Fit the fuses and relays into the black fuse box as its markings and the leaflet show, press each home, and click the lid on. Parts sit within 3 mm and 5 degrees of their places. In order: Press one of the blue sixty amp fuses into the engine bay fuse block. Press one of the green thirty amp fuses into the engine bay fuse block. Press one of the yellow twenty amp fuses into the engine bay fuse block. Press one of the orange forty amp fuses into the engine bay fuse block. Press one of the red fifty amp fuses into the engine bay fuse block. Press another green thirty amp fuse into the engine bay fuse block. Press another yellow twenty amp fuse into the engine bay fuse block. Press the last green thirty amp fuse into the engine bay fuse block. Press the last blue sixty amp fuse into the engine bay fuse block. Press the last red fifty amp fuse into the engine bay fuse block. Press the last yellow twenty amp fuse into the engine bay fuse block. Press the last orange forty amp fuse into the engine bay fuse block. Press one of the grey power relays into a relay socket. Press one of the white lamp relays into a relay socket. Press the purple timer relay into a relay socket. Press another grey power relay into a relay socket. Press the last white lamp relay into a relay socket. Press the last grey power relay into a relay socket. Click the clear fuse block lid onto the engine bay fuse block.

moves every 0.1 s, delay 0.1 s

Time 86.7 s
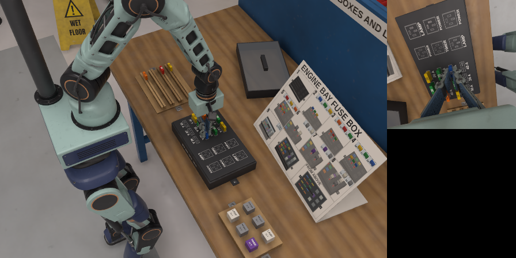C551 R507768464501600500411501454008e471621443

R500506500
R500503500
R500501500
R500499500
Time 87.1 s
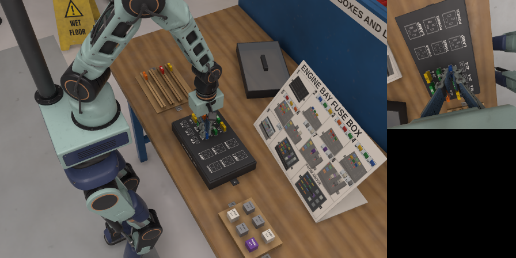C551 R507768464501600501411501454008e471621443

R500498500
hold
hold
R500500500
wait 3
R500500500500500500514
hold
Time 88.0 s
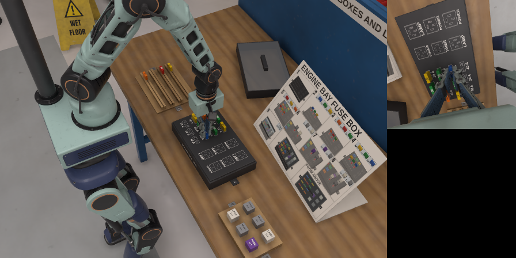C551 R507768464501600501411501454010e471621443

hold
hold
R500497500
R500491500
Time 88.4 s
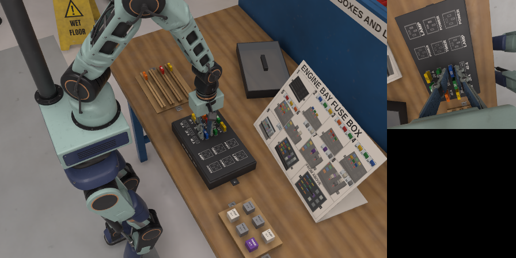C551 R507768464501600501411501454022e471620443

R498486504
R494483512
R489483524
R483488535
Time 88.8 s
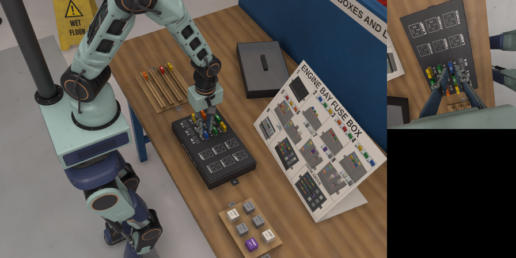C551 R506762468501600501411501454022e464616445

R479493543
R478496547
R477498548
R477499547
